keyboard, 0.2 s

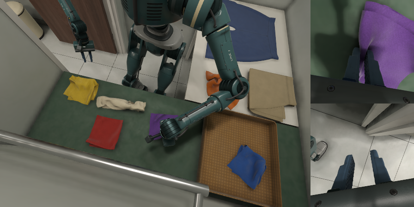R -407 794 602, -9 95 -30, -95 -17 -27, 29. L 81 719 104, 2 100 3, -15 -3 99, 10. Base. Camera 1530, 4 93 36, 100 -5 0

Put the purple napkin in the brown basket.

L> d7 r1 s4 k1 q6 x4
